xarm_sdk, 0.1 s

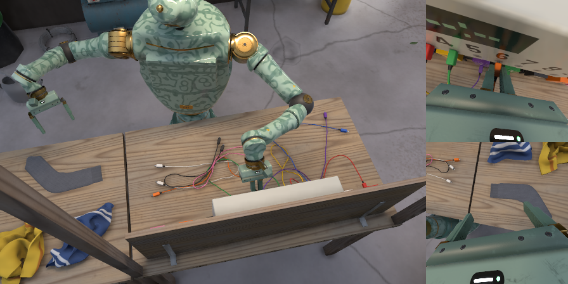R 339 -491 264, 42 30 -86, 58 -82 0, 110. L 575 309 215, 56 14 -82, 26 -97 1, 13. Base. Camera 988 181 1320, -49 -4 -87, -6 100 -1
right.set_servo_cartesian([339.0, -490.7, 263.9, 180.0, -31.0, 35.3])
right.set_gripper_position(850)
left.set_servo_cartesian([575.1, 308.8, 214.6, 179.4, -35.2, 15.5])
left.set_gripper_position(98)
base.move(0.0, 0.0, 0.0)

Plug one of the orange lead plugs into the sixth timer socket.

right.set_servo_cartesian([340.3, -490.5, 263.6, 180.0, -31.0, 35.3])
left.set_servo_cartesian([587.7, 311.9, 214.3, 179.4, -35.6, 15.6])
left.set_gripper_position(0)
base.move(-0.2, 0.0, 0.0)
